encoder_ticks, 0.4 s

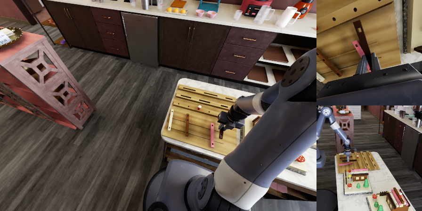R joints 8 37 107 1 36 -9, 424 -49 90, 0 1 -100, 1 -100 -1, 16. Torso joints 537. Base. Camera 8 180 752, 53 21 -82, 37 -93 0
2139,2465,3267,2058,2460,1940,16,537,0,0,2048

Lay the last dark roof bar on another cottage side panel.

2270,2483,3128,2048,2584,1829,12,537,0,0,2048
